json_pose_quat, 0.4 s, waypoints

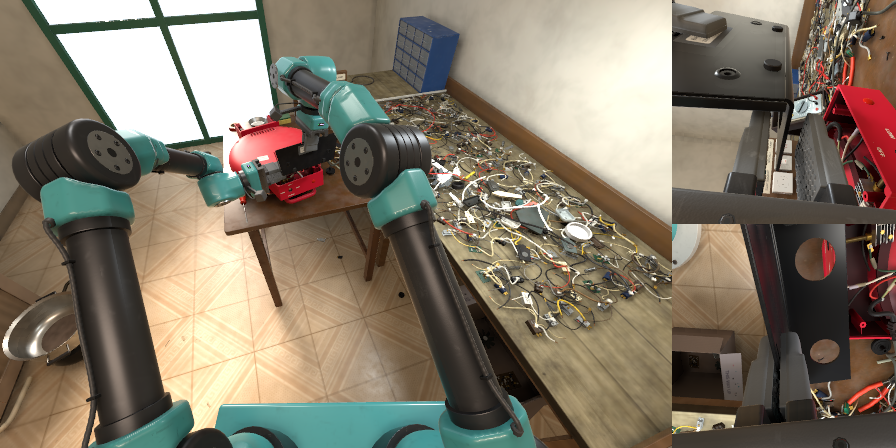R 752 68 285, -9 16 -98, 86 50 0, 2. L 734 164 210, 50 -87 -1, 2 2 -100, 22. Camera 48 -1 739, 66 -1 -75, -1 -100 0
{"right": {"position": [0.752, 0.068, 0.285], "rotation": [0.078, -0.496, -0.864, -0.045], "gripper": 0.002}, "left": {"position": [0.734, 0.164, 0.210], "rotation": [0.191, -0.176, 0.688, -0.678], "gripper": 0.022}}

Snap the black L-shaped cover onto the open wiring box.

{"right": {"gripper": 0.000}, "left": {"position": [0.735, 0.163, 0.210], "gripper": 0.000}}
